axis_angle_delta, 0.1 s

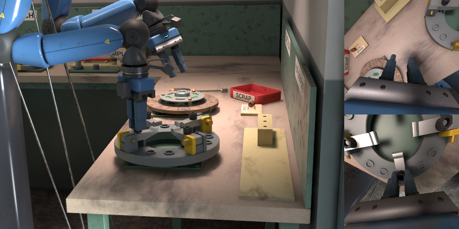R 265 -236 109, 0 0 -100, 52 -85 0, 18. L 400 66 177, 38 -18 -91, -85 -45 -27, 30. Base. Camera 228 -1557 511, 9 96 -28, 99 -10 -2

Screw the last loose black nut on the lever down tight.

right position: 0.0 0.0 0.0; rotation: 0.00 0.00 -1.00 21.7; gripper: 3.3
left position: 0.0 0.0 0.0
base: 0.0 0.0 0.0
